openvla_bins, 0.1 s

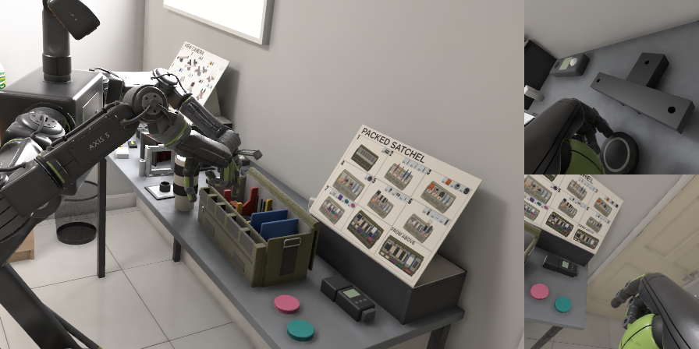R -93 36 1059, 5 91 42, 98 -13 17, 45, tips 15 6 124, 15 87 125, 6 44 74, -10 40 66, -21 39 60. L -111 38 1981, -17 91 38, -19 35 -92, 30, tips 15 -16 124, 15 -79 125, 6 -44 71, -10 -40 64, -21 -39 57. Base. Camera 814, 12 -92 -38

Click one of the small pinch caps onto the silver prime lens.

128 128 128 128 128 128 120 128 128 128 128 128 128 128 128 128 128 128 128 128 128 128 128 128 128 128 128 128 41 128 127 127 128 130 127 128 128 127 128 128 127 128 127 126 128 128 128
